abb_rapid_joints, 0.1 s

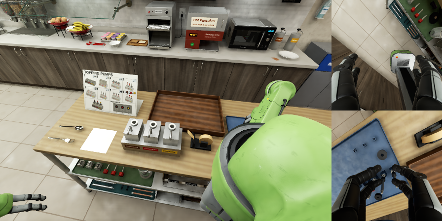R joints 74 11 64 37 120 148 26, 217 -679 201, 0 0 -100, 94 33 0, 22, tips 19 -19 147, 18 19 146, -18 19 147, -18 -19 146. L joints 17 -17 82 52 68 -157 141, 470 318 189, 0 0 -100, 0 -100 0, 126, tips 18 74 147, 18 -74 147, -18 -74 147, -18 74 147. Torso joints 834. Base. Head -35 45. Camera 99 -47 803, 58 -41 -71, -57 -82 0
T_ROB_R: MoveAbsJ [74.3,11.4,64.3,37.0,119.7,148.4,25.9], vmax, fine, tool0;
T_ROB_R: g_MoveTo 22.5;
T_ROB_R: Set_thumb [18.7,-19.0,146.6];
T_ROB_R: Set_index [18.4,19.5,146.4];
T_ROB_R: Set_middle [-18.4,19.2,146.5];
T_ROB_R: Set_ring [-18.4,-19.1,146.2];
T_ROB_L: MoveAbsJ [17.2,-17.5,81.5,52.1,67.8,-157.1,140.6], vmax, fine, tool0;
T_ROB_L: g_MoveTo 126.1;
T_ROB_L: Set_thumb [18.4,74.0,146.6];
T_ROB_L: Set_index [18.4,-74.1,146.5];
T_ROB_L: Set_middle [-18.4,-74.1,146.5];
T_ROB_L: Set_ring [-18.4,74.1,146.5];
Set_torso [833.8];
Set_base [0.0,0.0,0.0];
Set_head [-35.0,45.0];

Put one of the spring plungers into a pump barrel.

T_ROB_R: MoveAbsJ [72.6,19.2,58.8,32.5,123.4,143.6,17.4], vmax, fine, tool0;
T_ROB_R: g_MoveTo 24.9;
T_ROB_R: Set_thumb [18.7,-20.6,146.6];
T_ROB_R: Set_index [18.4,20.3,146.4];
T_ROB_R: Set_middle [-18.4,20.9,146.5];
T_ROB_R: Set_ring [-18.4,-19.3,146.1];
T_ROB_L: MoveAbsJ [17.1,-17.6,81.6,52.2,67.8,-157.1,140.7], vmax, fine, tool0;
Set_base [0.1,0.2,0.0];
